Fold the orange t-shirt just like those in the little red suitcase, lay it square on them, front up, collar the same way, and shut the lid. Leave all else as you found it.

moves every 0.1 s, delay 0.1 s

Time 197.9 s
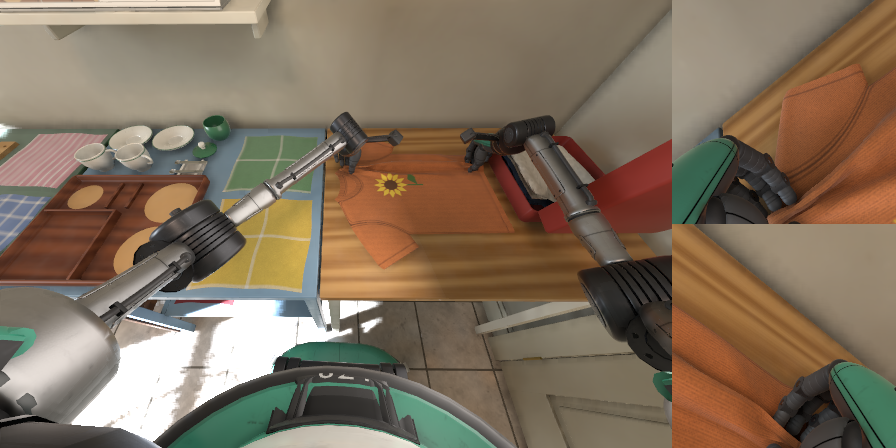C557 R601617380508600502514496599015t516536622i521564624m504567624r488564622l472566609e597572271 L510617381501600503500503400016t516466622i521436624m504433624r488436622l472434609e450572293 E503549

R501505499r500498500 Lt500505502
Rt500493502i500502501m500500501r500499500l500499500 Li500498501m500500501
Rt500491502i500504501m500502501r500504500l500504500 L499505499t500507501i500496500m500498500r500496500l500496500
Rt500488502i500506501m500504501r500509500l500509500 Lt500510501i500493500m500496500r500492500l500491500
Rt499488502i500507501m500505500r500509500l500509500 L499505500t500510501i500493500m500495500r500491500l500491500
Rt500487502i500506501 Lt500510502i500494501
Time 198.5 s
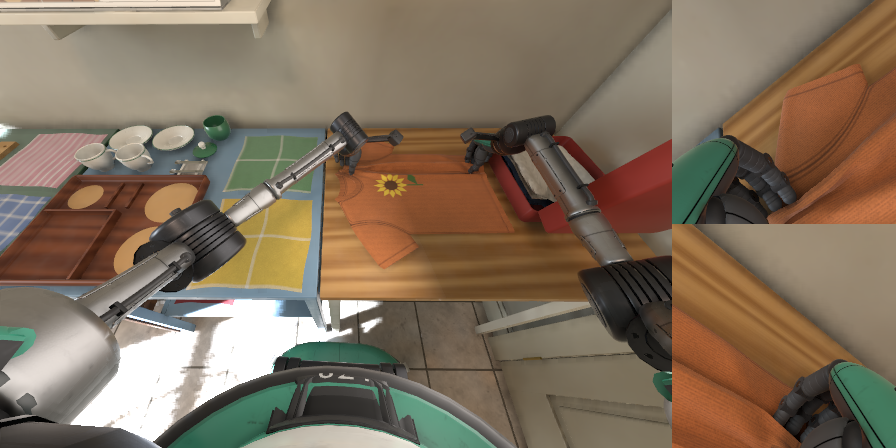C557 R601617380508600502514496599020t515532623i521567625m504568625r488566622l472568609e597572271 L511617380501600503500503400022t515469623i521433625m504432625r488434622l472432609e451572293 E503549

Rt500488501i500505500m500503500 L499504500t500510502i500495501m500496501
Rt500488501m500501500 Lt500510502l500499500
R500506499t500489501 Lt500510501m500499501
R500505499t500497501r500496500l500496500 Lt500501500i500501500r500504500l500504500
